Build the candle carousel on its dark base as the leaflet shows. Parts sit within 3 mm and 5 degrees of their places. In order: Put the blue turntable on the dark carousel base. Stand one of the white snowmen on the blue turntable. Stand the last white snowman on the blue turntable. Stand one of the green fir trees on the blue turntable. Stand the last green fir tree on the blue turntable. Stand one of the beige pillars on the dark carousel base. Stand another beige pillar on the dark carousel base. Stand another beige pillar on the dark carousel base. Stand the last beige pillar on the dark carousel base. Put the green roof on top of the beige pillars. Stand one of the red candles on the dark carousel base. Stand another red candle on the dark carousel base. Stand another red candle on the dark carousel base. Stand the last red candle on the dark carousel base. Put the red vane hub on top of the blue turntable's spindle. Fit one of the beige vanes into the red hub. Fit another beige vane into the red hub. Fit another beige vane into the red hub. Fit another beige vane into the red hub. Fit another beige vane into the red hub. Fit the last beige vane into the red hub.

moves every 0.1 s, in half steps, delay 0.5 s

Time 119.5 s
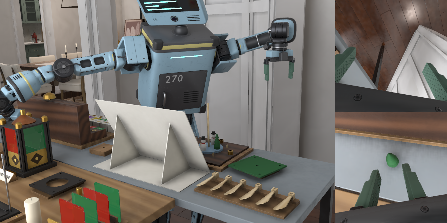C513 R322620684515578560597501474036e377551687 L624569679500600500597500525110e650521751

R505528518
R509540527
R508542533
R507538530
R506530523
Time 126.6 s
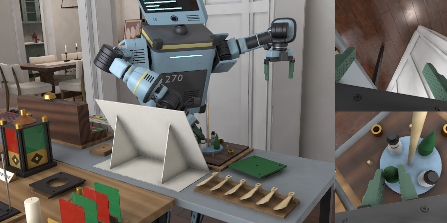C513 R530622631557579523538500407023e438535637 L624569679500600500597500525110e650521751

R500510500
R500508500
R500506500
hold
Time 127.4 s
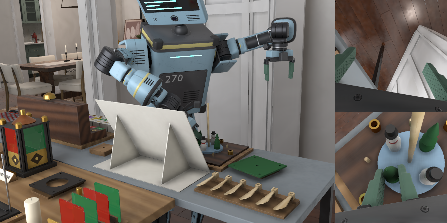C513 R530625631557579523538500407023e438538637 L624569679500600500597500525110e650521751

hold
hold
hold
hold
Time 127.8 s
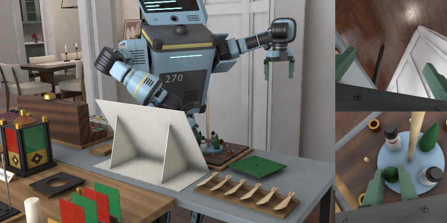C513 R530625631557579523538499407023e438538637 L624569679500600500597500525110e650521751

R494488499
R485476495
R472460488
R461450485499500502500
R453436488497500505500
R448430497496500513500
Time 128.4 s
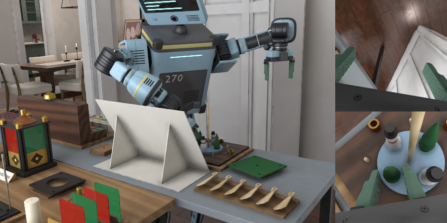C513 R529625631557579523538500407036e438537637 L624569679500600500597500525110e650521751

R447420512490500529500e483406530
R443414525483500543500
R437406531480500550500
R435404532479500552500
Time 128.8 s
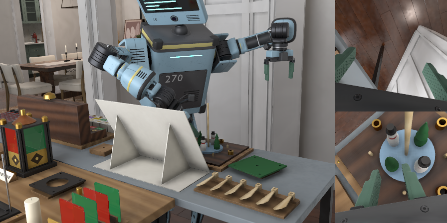C513 R521614628556580522538499407036e429530640 L624569679500600500597500525110e650521751

R441414529482500549500
R449428522486500542500e515434546
R447444512491504531500e495464533
R440456504496508522500
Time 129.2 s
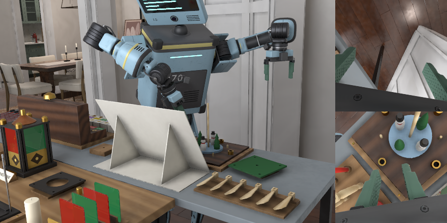C513 R511598631536592514538499407036e427513646 L624569679500600500597500525110e650521751

R425458503500514518500
R411456507505520516500
R400448517510524516500
R392444529514528516500
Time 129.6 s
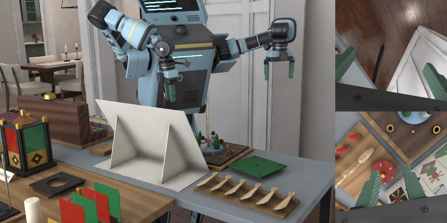C513 R497579637503600501536500407036e430490660 L624569679500600500597500525110e650521751

R392444542518528513500
R396444556522526509500
R405446571527522504500
R411448581529520501500e414544560
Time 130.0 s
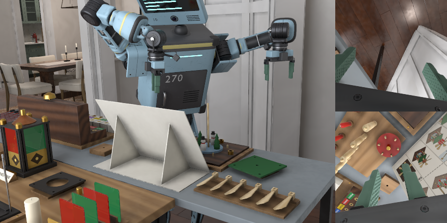C513 R481571638492600503525505403036e423487666 L624569679500600500597500525110e650521751

R423450569514518498500
R436450553497518496500
R446452542487520496500
R454462535480518495500
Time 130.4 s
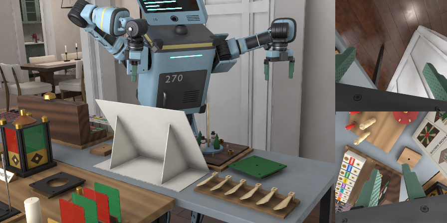C513 R456557651487597522503523403036e401490682 L624569679500600500597500525110e650521751

R463472531479516494500
R466476528478514491500e469538567
R467476526478514491500e479518588
R471484528478516487500e485518598
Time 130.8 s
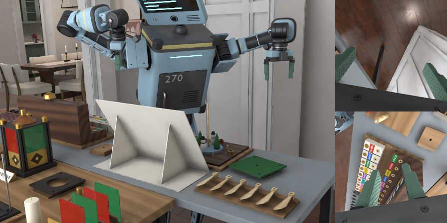C513 R443547662493596526492526404036e388499693 L624569679500600500597500525110e650521751

R477498529481514479500e487530603
R480508528484512474500e493538608
R480510526485510472500e502540613
R480510526483510471500e511542613
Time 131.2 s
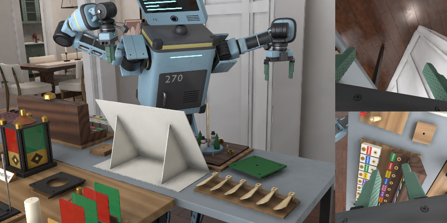C513 R434540669503600508480508402036e377511712 L624569679500600500597500525110e650521751

R487526509480500468500e507562584
R499552479476480463500
R513570446478456480500
R526572421486436511500
